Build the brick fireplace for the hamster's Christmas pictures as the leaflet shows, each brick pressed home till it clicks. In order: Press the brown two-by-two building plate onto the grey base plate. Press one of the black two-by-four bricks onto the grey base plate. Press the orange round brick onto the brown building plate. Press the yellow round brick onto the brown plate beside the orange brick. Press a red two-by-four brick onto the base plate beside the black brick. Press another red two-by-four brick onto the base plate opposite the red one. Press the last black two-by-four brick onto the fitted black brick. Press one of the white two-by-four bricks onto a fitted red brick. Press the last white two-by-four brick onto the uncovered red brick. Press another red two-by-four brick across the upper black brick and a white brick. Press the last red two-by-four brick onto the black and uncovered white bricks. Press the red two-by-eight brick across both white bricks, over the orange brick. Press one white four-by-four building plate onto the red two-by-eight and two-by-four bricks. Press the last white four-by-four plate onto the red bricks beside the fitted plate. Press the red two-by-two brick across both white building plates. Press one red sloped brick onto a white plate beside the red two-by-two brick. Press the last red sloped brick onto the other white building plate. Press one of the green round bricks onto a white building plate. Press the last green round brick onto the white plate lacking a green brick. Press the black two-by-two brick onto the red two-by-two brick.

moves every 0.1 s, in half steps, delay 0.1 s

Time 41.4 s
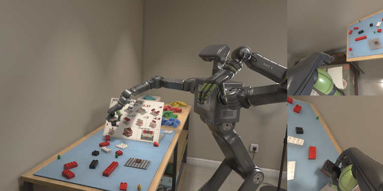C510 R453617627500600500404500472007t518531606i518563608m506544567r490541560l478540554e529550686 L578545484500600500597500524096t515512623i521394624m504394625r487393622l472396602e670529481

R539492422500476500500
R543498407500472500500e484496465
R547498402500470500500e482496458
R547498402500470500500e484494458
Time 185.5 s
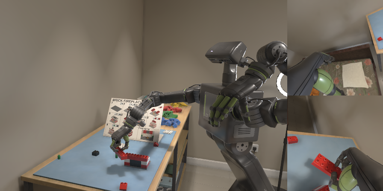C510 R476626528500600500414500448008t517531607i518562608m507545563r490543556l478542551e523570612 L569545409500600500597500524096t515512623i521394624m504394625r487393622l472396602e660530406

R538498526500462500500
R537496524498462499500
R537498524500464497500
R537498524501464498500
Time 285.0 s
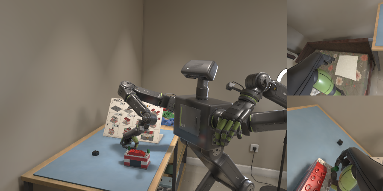C510 R487632548498600506403497526009t519530605i518562607m506545562r490543556l478542550e476553598 L579569434500600500586500551096t515512623i521394624m504394625r487393622l472396602e668553458

R499494502i500502500m500499505r500498503l500498503
R499490502t499498501i499504500m500498507r500497504l501497504
R498476503t498490501i498511500m500498508r500499506l500499504
R495460504m500500506r500499504l500500503e509472517
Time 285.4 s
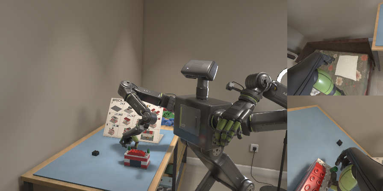C510 R487631548498600506403497526011t518529606i518565608m506544567r490541559l478540553e476552598 L579569434500600500586500551096t515512623i521394624m504394625r487393622l472396602e668553458

R470452513498502499500m500500504l500500502e513470543
R441450525498506499500i500502500r500500502l500500502
R416472534497508498500m500500501r500500502
R405504538496508499500m500500501r500500502l501500502
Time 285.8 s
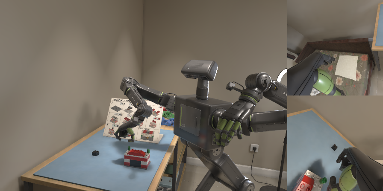C510 R478620552499600505404498528025t517519606i516575608m506543573r490540564l478540557e478547608 L579569434500600500586500551096t515512623i521394624m504394625r487393622l472396602e668553458

R402528539497508500500r500500502l501500502
R404540537497506500500e503530545
R405546536497506500500l500500501
R408548535497508500500e498546529
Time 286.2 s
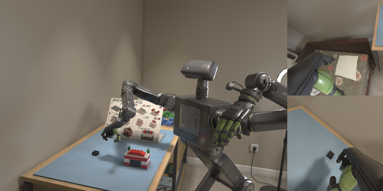C510 R459626559500600503406499533025t517519606i516575608m506543574r490540566l479540559e479553622 L579569434500600500586500551096t515512623i521394624m504394625r487393622l472396602e668553458

R412550536497508500500e497548523
R416550534497508500500e496540512
R433544525e496526505
R459536514498502503500
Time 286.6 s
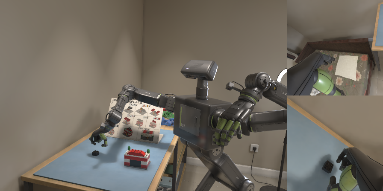C510 R438637567501600501408501539025t517519606i516575608m506543574r490540566l478540559e479562627 L579569434500600500586500551096t515512623i521394624m504394625r487393622l472396602e668553458

R481524505499502502500
R493508502
hold
R500498500499500502500
hold
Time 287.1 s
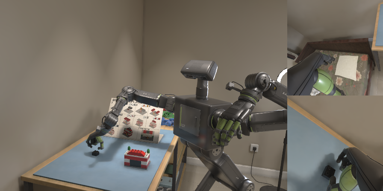C510 R434642568501600500408501540025t517519606i516575608m506543574r490540566l478540559e478564626 L579569434500600500586500551096t515512623i521394624m504394625r487393622l472396602e668553458

R502500501
R504510498
R508524496500498500500
R505532496500496500500
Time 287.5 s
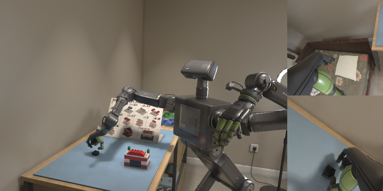C510 R434642568500600500408500540025t517519606i516575608m506543574r490540566l478540559e478565626 L579569434500600500586500551096t515512623i521394624m504394625r487393622l472396602e668553458

R503530500
R500520500
hold
hold
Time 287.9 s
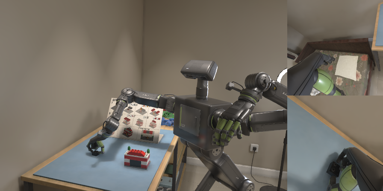C510 R435649567500600500408500538025t517519606i516575608m506543574r490540566l478540559e478568625 L579569434500600500586500551096t515512623i521394624m504394625r487393622l472396602e668553458

Rt500502500i500498500
Rt500504500i500495500
hold
Rt500503500i500495500
Ri500495500
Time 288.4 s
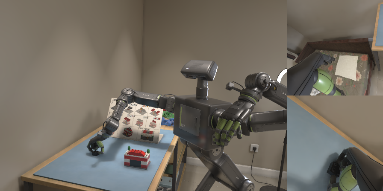C510 R435649567500600500408500538020t517522606i517571608m506543574r490540566l478540559e478568625 L579569434500600500586500551096t515512623i521394624m504394625r487393622l472396602e668553458

Rt501502500i501495500
Rt501500500i500499500
Rt500501499i500498499m500500499
Rt500504499i501496498m500500497r500500497l501500498
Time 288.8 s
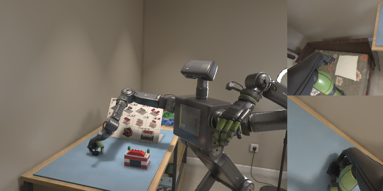C510 R435649567500600500408500538017t517523607i517567608m506543574r490540566l478540559e478568625 L579569434500600500586500551096t515512623i521394624m504394625r487393622l472396602e668553458

Rt500505498i501494497
Ri501495498m500500497r500500497l501500497
Rt500506498i501493498m500500497r500500497
Rm500500497r500500497l500500498
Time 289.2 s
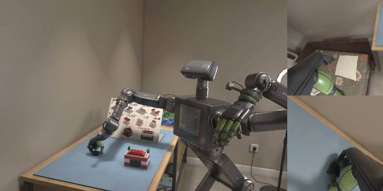C510 R435649567500600500408500538016t517525606i517567607m506543571r490540563l479540557e478568625 L579569434500600500586500551096t515512623i521394624m504394625r487393622l472396602e668553458

Rm500500497r500500497l500500498
Rm500500497r500500497l500500498
hold
R502486501m500500497r500501497l500501498
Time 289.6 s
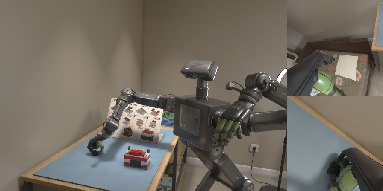C510 R435649567500600500408500538015t517525606i517567608m507543568r490540560l479540555e478568625 L579569434500600500586500551096t515512623i521394624m504394625r487393622l472396602e668553458

R503468500
R519450492500498500500e505474504
R539440482500496500500m500501498r499501499l500501499
R557440471500494500500
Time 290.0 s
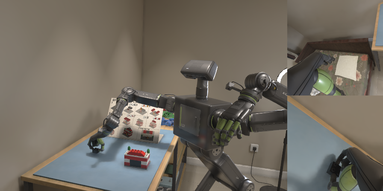C510 R437643566500600500407500537015t517525606i517567608m507543564r491541557l479541552e478565626 L579569434500600500586500551096t515512623i521394624m504394625r487393622l472396602e668553458

R571448463500494500500
R579456459500494500500m500501500r500502499e497474475
R579458459500494500500e497468465
R580460458500494500500
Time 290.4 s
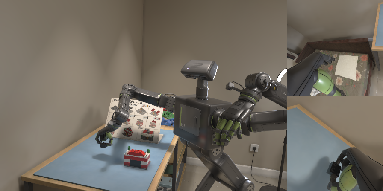C510 R451631559500600499406500533016t517525606i517567608m507544563r490542556l478542552e479559624 L579569434500600500586500551096t515512623i521394624m504394625r487393622l472396602e668553458

R580462458500496500500
R583470458501496498500
R584478456501494498500
R587488456500494500500e497478422
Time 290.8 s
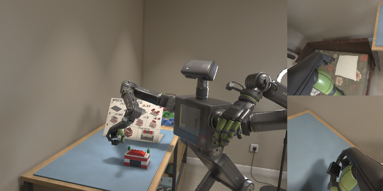C510 R467624551499600500405499531016t517525606i517567608m507545563r490543556l478542551e477553614 L579569434500600500586500551096t515512623i521394624m504394625r487393622l472396602e668553458

R587494456500494500500
R583496458500494497500e507482412
R579498459500494497500e517466412
R561502469e519472426
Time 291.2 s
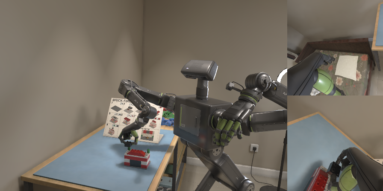C510 R488622540499600500403499526016t517525606i517567608m507545563r490543556l478542551e477549596 L579569434500600500586500551096t515512623i521394624m504394625r487393622l472396602e668553458

R539510482500498500500
R519508492
R506502499498498499500
R499500502
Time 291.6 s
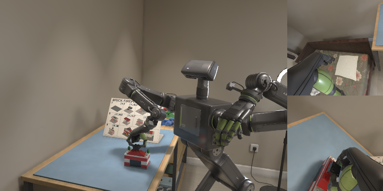C510 R498623535499600500403499524016t517525606i517567608m507545563r490543556l478542551e480546584 L579569434500600500586500551096t515512623i521394624m504394625r487393622l472396602e668553458

hold
hold
hold
hold
hold
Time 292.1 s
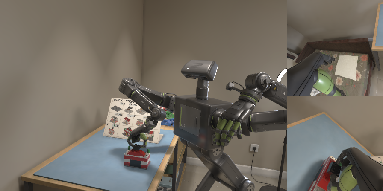C510 R498623535499600500403499523016t517525606i517567608m507545563r490543556l478542551e480546584 L579569434500600500586500551096t515512623i521394624m504394625r487393622l472396602e668553458

R498500503
hold
hold
R499504502501500498500
R499510502
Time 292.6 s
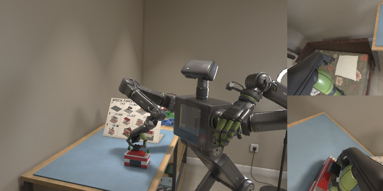C510 R498623535500600500403500523016t517525606i517567608m507545563r490543556l478542551e480546584 L579569434500600500586500551096t515512623i521394624m504394625r487393622l472396602e668553458

R499512502
R499510502
hold
hold
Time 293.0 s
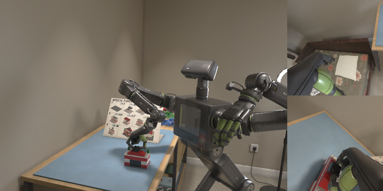C510 R498626535500600500403500523016t517525606i517567608m507545563r490543556l478542551e479548584 L579569434500600500586500551096t515512623i521394624m504394625r487393622l472396602e668553458

R500510503t499507498i501490496
R502520501t500512496i503486494m500500501r500500501
R503526502t500514495i503483492
R503524502m500500499
R502520504t502515495m500500499r500500499
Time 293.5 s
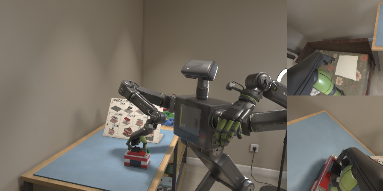C510 R498628535499600500403499524016t517525606i518568608m507545564r490543557l478542551e479549583 L579569434500600500586500551096t515512623i521394624m504394625r487393622l472396602e668553458

Ri503483493
R502518504
hold
R502516504t501511497i502487495
R500510503t501504499i501495499
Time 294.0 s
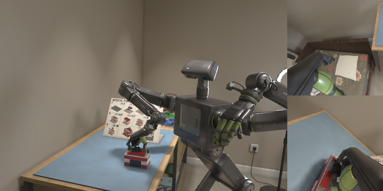C510 R498628535499600500403499523016t517526605i517568607m507545563r490543556l478542551e479550583 L579569434500600500586500551096t515512623i521394624m504394625r487393622l472396602e668553458

R500504503t500499500i500501500
R500500503t500496500i500503500
R499494502t499495501i499504500
R499492502t499496500
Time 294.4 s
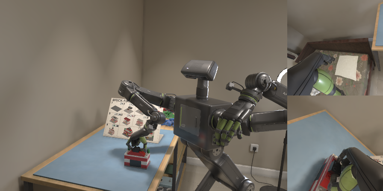C510 R498628535500600500403500523018t517524605i517570607m507545563r490543556l478542551e479550583 L579569434500600500586500551096t515512623i521394624m504394625r487393622l472396602e668553458

R499492502t500499500m500499503r500499502l500499501
R499490502t500499500i500501500m500499507r500497503l500499504
R497484500t499494503i499507502m500498507r500498506l500499503
R495472504t499489510i499509508m500499507r500499504l501498503
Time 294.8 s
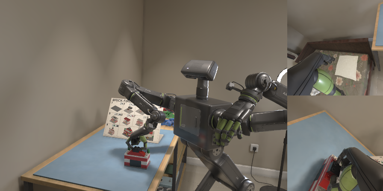C510 R498626535500600500403500523022t516521605i517573607m507544566r490542558l478541553e479549583 L579569434500600500586500551096t515512623i521394624m504394625r487393622l472396602e668553458

R492458511m500500505l501499504
R474444528i499506506r500500502l501499504e505466559
R455440549t500498502r500500502l500501503e505468592
R443444562t499499501r500500502l500500502e505484612
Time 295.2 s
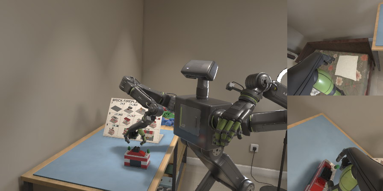C510 R495618537500600500403500523038t515510615i515583616m507543573r490540562l479539558e480544591 L579569434500600500586500551096t515512623i521394624m504394625r487393622l472396602e668553458

R435450569t500499500r500500502e510496618
R431454571r500500502e517504619
R432454569r500500502
R435456566
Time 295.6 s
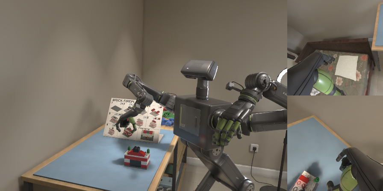C510 R480605553500600500403500523040t515509615i515585617m507544574r490540565l479539560e482542616 L579569434500600500586500551096t515512623i521394624m504394625r487393622l472396602e668553458

R438458561
R451468551
R467478533
R482488517
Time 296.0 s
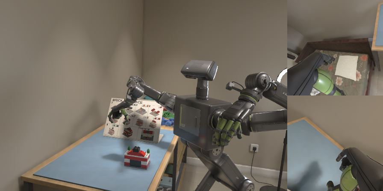C510 R468598565500600500403500523040t515509615i515585617m507544574r490540566l479539560e487547635 L579569434500600500586500551096t515512623i521394624m504394625r487393622l472396602e668553458

Rm500500501
hold
hold
hold
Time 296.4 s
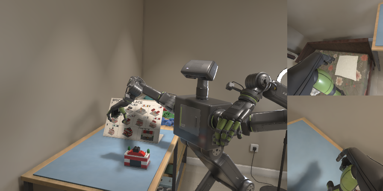C510 R467597566500600500403500523040t515509615i515585617m507544574r490540566l479539560e488548637 L579569434500600500586500551096t515512623i521394624m504394625r487393622l472396602e668553458

hold
hold
hold
hold
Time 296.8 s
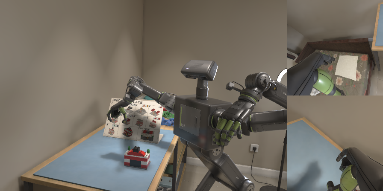C510 R467597566500600500403500523040t515509615i515585617m507544575r490540566l479539560e488548637 L579569434500600500586500551096t515512623i521394624m504394625r487393622l472396602e668553458

hold
hold
